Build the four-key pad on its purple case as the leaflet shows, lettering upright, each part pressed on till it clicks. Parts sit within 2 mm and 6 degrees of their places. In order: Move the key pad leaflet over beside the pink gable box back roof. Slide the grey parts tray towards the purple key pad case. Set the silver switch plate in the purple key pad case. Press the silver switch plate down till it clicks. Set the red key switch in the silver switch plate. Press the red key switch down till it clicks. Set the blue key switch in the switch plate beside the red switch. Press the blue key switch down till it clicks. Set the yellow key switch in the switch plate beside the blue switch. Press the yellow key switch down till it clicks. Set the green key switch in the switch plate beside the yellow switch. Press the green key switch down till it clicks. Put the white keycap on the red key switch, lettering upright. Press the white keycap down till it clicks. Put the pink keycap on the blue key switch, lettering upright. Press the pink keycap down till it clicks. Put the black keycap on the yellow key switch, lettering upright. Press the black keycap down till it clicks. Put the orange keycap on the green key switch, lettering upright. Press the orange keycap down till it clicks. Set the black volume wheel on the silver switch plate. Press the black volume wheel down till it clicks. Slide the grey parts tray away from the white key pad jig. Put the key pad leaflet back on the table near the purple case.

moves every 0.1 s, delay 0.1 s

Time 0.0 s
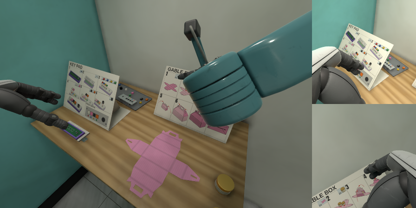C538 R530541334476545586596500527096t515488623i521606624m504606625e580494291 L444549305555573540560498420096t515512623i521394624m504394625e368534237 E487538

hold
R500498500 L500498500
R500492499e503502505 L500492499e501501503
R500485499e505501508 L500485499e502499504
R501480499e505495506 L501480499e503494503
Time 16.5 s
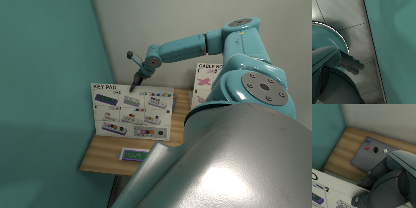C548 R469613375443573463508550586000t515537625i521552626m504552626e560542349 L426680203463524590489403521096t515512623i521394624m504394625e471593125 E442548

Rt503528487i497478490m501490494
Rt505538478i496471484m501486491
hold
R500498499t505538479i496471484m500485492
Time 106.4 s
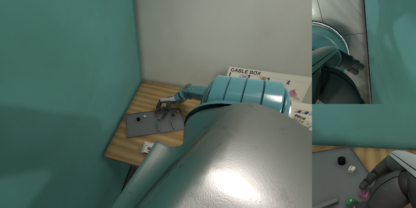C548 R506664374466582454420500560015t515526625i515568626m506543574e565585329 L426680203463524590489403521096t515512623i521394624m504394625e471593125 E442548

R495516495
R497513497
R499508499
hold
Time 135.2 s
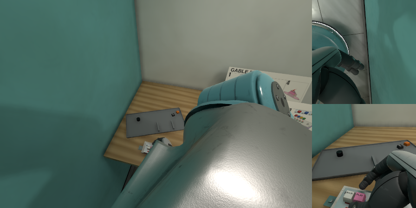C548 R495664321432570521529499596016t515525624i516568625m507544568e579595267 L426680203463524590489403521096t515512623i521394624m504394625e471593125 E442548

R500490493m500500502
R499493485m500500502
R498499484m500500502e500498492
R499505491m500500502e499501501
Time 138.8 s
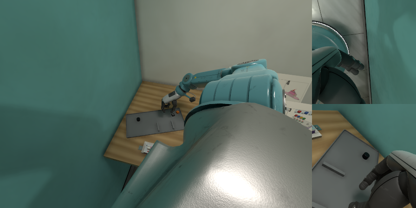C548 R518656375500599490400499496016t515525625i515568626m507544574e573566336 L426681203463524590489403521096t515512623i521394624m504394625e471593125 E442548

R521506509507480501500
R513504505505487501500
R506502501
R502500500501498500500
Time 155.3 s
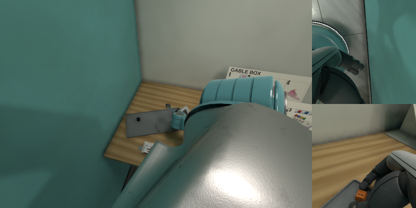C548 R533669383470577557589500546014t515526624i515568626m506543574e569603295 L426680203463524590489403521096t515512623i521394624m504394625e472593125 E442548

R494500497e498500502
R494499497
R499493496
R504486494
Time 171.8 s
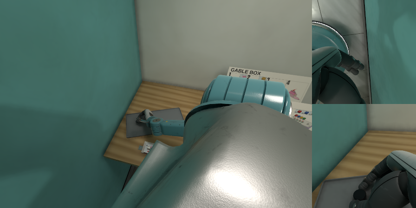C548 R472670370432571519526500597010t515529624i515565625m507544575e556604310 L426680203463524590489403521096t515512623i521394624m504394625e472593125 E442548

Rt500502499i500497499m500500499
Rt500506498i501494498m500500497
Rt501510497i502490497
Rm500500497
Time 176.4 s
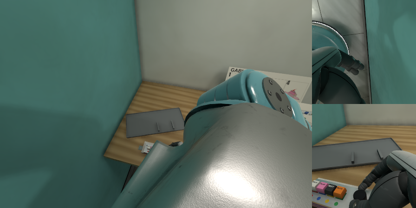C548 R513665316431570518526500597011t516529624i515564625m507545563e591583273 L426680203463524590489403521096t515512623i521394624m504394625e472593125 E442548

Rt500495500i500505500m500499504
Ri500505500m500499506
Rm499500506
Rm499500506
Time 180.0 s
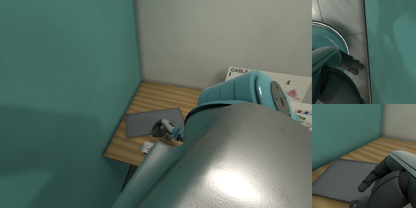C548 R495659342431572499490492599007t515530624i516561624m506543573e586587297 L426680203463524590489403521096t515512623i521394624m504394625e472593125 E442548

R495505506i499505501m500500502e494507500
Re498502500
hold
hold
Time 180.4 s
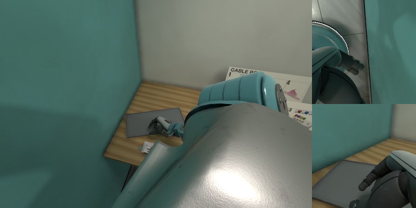C548 R491661345431572495484491598011t515528625i515565626m506544575e583590297 L426680203463524590489403521096t515512623i521394624m504394625e472593125 E442548

R495504500
R489508499
R485511499
R484513499e485514501
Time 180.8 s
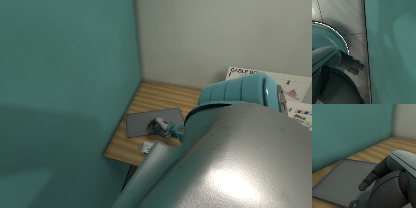C548 R488663345431572496485491598011t515528625i515565625m506544575e581592297 L426680203463524590489403521096t515512623i521394624m504394625e472593125 E442548

R486516499e484515497
R489517499e485514493
R494513499e489511492
R498508499e494506494
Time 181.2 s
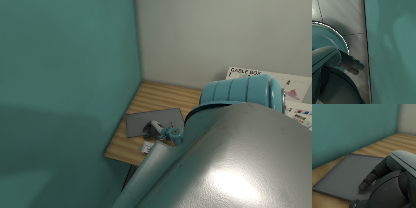C548 R483670345431572495485491598011t515528625i515565625m506544575e574599296 L426680203463524590489403521096t515512623i521394624m504394625e472593125 E442548

R500504500e497503497
Re499501499
hold
Rt499500499
Rt499505499i500497500
Rt499506500i500495500
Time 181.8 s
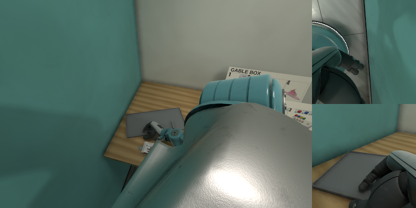C548 R483671345431572496485491598011t516528624i515565625m506544575e573600294 L426680203463524590489403521096t515512623i521394624m504394625e472593125 E442548

Rt500504500i500495500
Rt500504500i500494500
Rt500504500i501493500
R500502499499500500500t500504500i501493499
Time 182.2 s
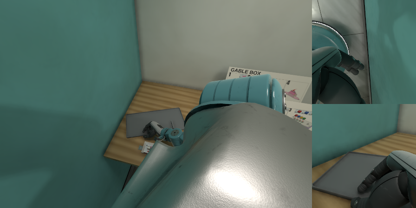C548 R482671345430572496485491598003t515534624i515561626m506543575e573600294 L426680203463524590489403521096t515512623i521394624m504394625e472593125 E442548

Rt500499500i501492499
Ri500493499
Rt500502500i500496500
Rt501510497i501493497m500500498
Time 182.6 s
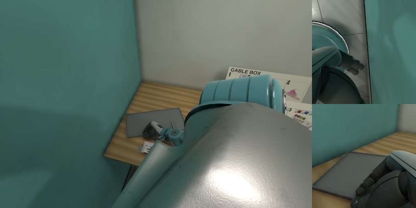C548 R482671345430572496485491598000t515533625i516554626m506543575e573600294 L426680203463524590489403521096t515512623i521394624m504394625e472593125 E442548

Rt502518494i503486493m500500497
R501501499500500500500t502522492i503483491m500500497
Rm500500497
R501501502m500500497
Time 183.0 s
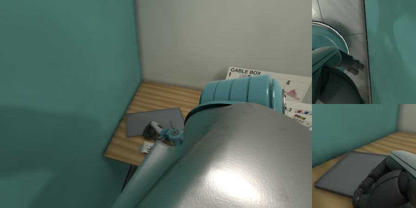C548 R483671345430571496485491598000t516540623i519547623m506544571e573600294 L426680203463524590489403521096t515512623i521394624m504394625e472593125 E442548

R502501505m500500497
R505501513500501500500t500499501i497505502m500500504
R508501520500502500500t501507498i498497499m500500503
R511501526500504500500t502515494i500490495m500500499
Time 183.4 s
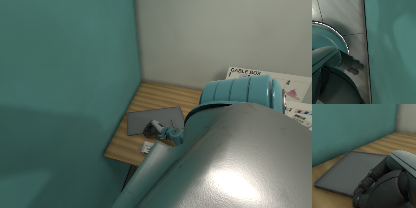C548 R484671348430571496486491599000t515539624i519549624m507543571e572601295 L426680203463524590489403521096t515512623i521394624m504394625e472593125 E442548

R513502529500507499500t503521492i502485493e498499510
R514502531500509499500m500500497e497499511
R514502531500509500500m500500497e496500510
R514503531500508500500m500500497e494502506
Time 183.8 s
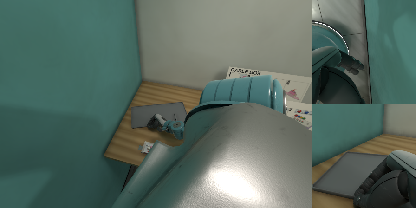C548 R489671360430571503495491600000t513539624i517548623m507544569e572600298 L426680203463524590489403521096t515512623i521394624m504394625e472593125 E442548

R514503531500507499500i503486493m500500497e493503506
R512503528500505499500m500500497e493502507
R511503524
R508503516m500501498
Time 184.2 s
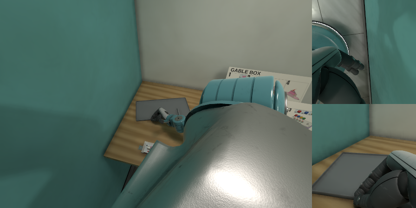C548 R494671372430571509503491600000t513539624i517547623m507544565e570601302 L426680203463524590489403521096t515512623i521394624m504394625e472593126 E442548

R505504509
Rm500501499
hold
hold
R501503504
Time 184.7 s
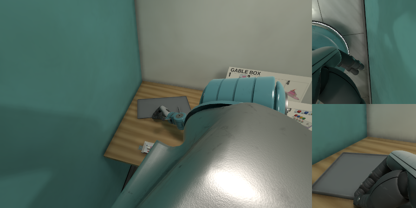C548 R495671376430571509504491600000t513539624i517547623m507545563e568601303 L426681203463524590489403521096t515512623i521394624m504394625e472593126 E442548

R501503509499501500500
R499503516500503500500
R498503522500505499500
R497503526500507499500
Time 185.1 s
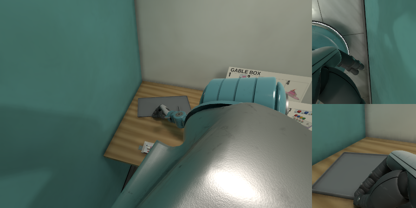C548 R495671379430571510506491599000t513539624i517547623m507545563e567601305 L426680203463524590489403521096t515512623i521394624m504394625e471593126 E442548

R497503529500508499500
R496504528499507500500
R497503526500505500500
R498503518500503499500
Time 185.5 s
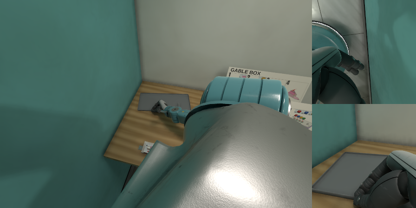C548 R494671391431571517515492598000t513539624i517547623m507545563e561601312 L426680203463524590489403521096t515512623i521394624m504394625e472593126 E442548

R499503511
hold
hold
hold
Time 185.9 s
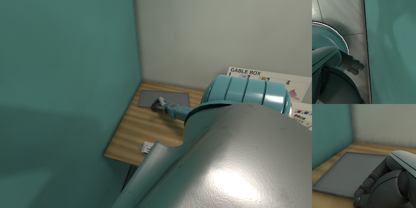C548 R493671396432571518518491598000t513539624i517547623m507545563e558601315 L426680203463524590489403521096t515512623i521394624m504394625e472593126 E442548

R503504502
R506504503
R513504506
R520504508
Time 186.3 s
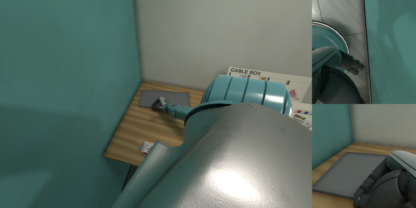C548 R494671397432571519518491598000t513539624i517547623m507545563e558601315 L426680203463524590489403521096t515512623i521394624m504394625e472593126 E442548

R524504509
R525504508
R524504509
R523504508
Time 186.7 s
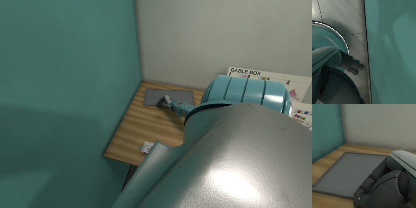C548 R504671401432571518518491598000t513539624i517547623m507545563e558601314 L426680203463524590489403521096t515512623i521394624m504394625e472593126 E442548

R517504506
R511504504
hold
hold
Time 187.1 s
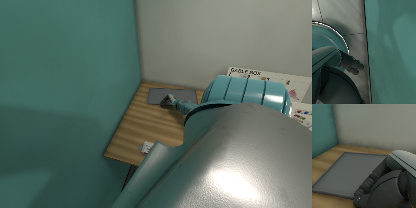C548 R509671403432571518518491598000t513539624i517547623m507545563e558601314 L426680203463524590489403521096t515512623i521394624m504394625e472593126 E442548

hold
R502501500t503511497i500496499m500500502
R502497500t502500500i499505501m500499507
R502488499t502494500i498511501m500500506
R499478495t502489500i498515501m500500506
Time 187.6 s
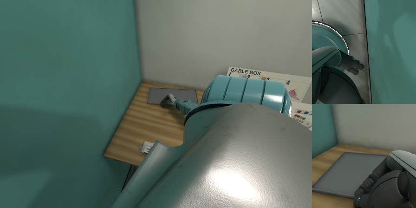C548 R510670403433571519518491598000t513539624i517550624m507544566e560600314 L426680203463524590489403521096t515512623i521394624m504394625e472593125 E442548

R496470486i498513501m500499505
R494468478
R493471474m500500502e529477497
R492475474
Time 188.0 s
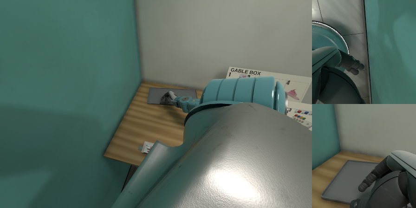C548 R508659398433572519518491598010t515529624i515564625m507543573e574588318 L426680203463524590489403521096t515512623i521394624m504394625e471593125 E442548

R494482480i500501500
R496489488
R498496494
hold
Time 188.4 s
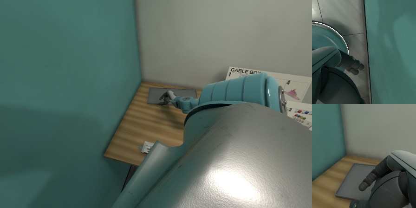C548 R506651389433572519518491598011t515528624i515565625m507544574e581583315 L426680203463524590489403521096t515512623i521394624m504394625e472593125 E442548

hold
hold
Rt500498500i500502500m499500501
Rt500490502i500512502m499499511
Rt500476502i502526502m498514535
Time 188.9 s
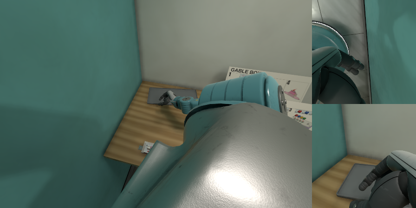C548 R506650388433572519518491598013t515527624i515567625m506544575e581583315 L426680203463524590489403521096t515512623i521394624m504394625e472593125 E442548

Rt500468500i502530500m498537546
Rt501470497i502524497m498557536
Ri505515497m500542516
Rt500492498i503507498m500523502
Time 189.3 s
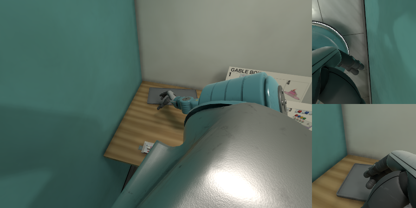C548 R506650388433572518518491598086t515493625i517599626m504588625e581583315 L426680203463524590489403521096t515512623i521394624m504394625e472593125 E442548

Ri503505498m500512499
Ri501503499
R492499506498503501500t500505501i501495500m500492500
R478497515495508503500t500511501i500490500m500488500
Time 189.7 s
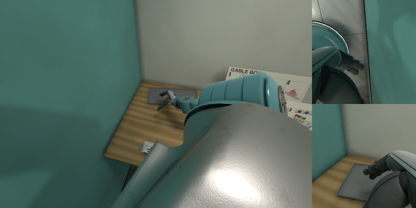C548 R505650389433571519518492598096t515488623i521603625m504605625e581583315 L426680203463524590489403521096t515512623i521394624m504394625e472593125 E442548

R465490526491512503500t500513501i500491500m500488500
R459480534488514501500t500512500i500494499m500489500
R461471535486512497500t500511500i500493499m500488500
R468464529485508495500t500512500i500490500m500488500
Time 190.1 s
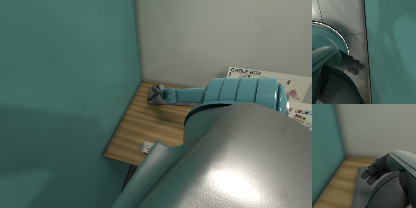C548 R490644401434572520536506593071t515504624i521591626m504588625e571580329 L426680203463524590489403521096t515512623i521394624m504394625e472593125 E442548

R474457519483503495500t500512500i500490500m500488500
R476451509482498495500t500511500i500489500m500495500
R477445499481491497500t500498500i500500499m500499500
R479441489481484499500t500508499i500494499m500496499
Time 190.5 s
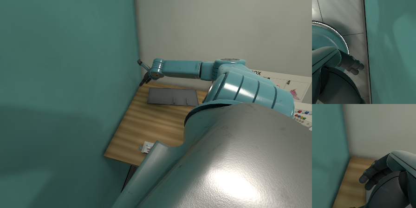C548 R479626407440580503539526588045t515517625i521578626m504576625e560568344 L426680203463524590489403521096t515512623i521394624m504394625e472593125 E442548

R482440482483480501500t500501500i500497500m500498500
R487442478486478502500t500503500i500495500
R492453480490480503500t501510498i500493499m500496499
R495468485494486503500t502524494i500486497m500492498
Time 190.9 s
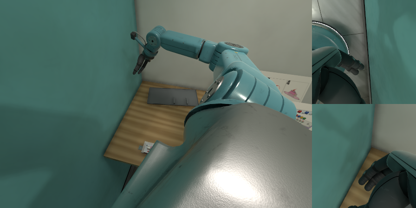C548 R473600398443576468513546588040t515519624i521574625m504574625e557557348 L426680203463524590489403521096t515512623i521394624m504394625e472593125 E442548

R498483492496492502500t500498500i500501500m500501500
R499493497t499490502
Ri500508502
hold
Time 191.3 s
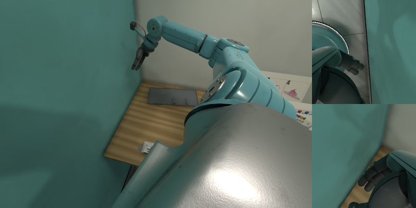C548 R472594395445573459503550586035t515522624i521573625m504573625e556555349 L426680203463524590489403521096t515512623i521394624m504394625e472593125 E442548

hold
B498499500
B493497499
B486494497
B479491495
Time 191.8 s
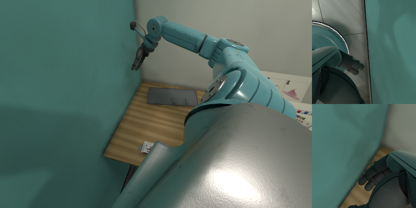C548 R472594395446573459503550586040t515520624i521574626m504574625e557555349 L427680203463524590488403521096t515512623i521394624m504394625e472593125 E442548

B473489494
B466486492
B460484491
B455481490
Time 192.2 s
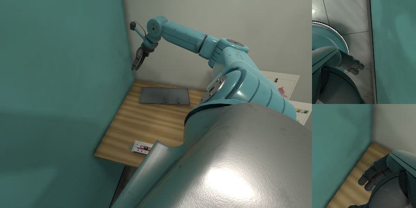C548 R472594395445573459503550586040t515520624i521574626m504574625e557556349 L427680203463524590488403521096t515512623i521394624m504394625e472593125 E442548

B450479489
B446478488
B442477487
B440475487
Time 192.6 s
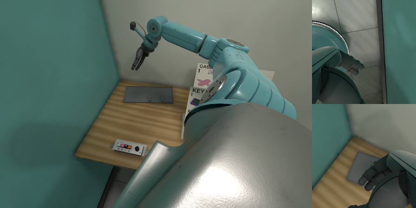C548 R472594395445573459503550586040t515520624i521574626m504574625e556556349 L426680203463524590489403521096t515512623i521394624m504394625e472593125 E442548

B438474486
B436474486
B436474486
B437474486
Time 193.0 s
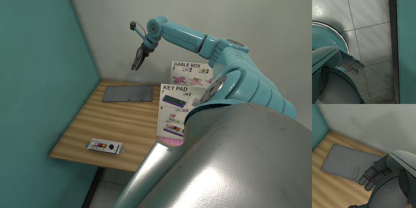C548 R472594395445573459503550586040t515520624i521574626m504574625e556555349 L426680203463524590489403521096t515512623i521394624m504394625e472593125 E442548

B438475486
B439475487
B442476487
B445478488
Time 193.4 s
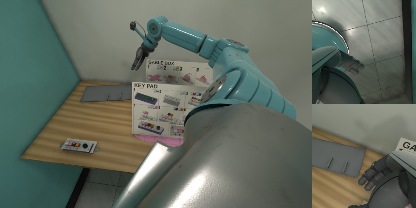C548 R472594395445573459503550586040t515520624i521574626m504574625e556556349 L426680203463524590489403521096t515512623i521394624m504394625e472593125 E442548

B450480489
B455481490
B460483491
B465486492
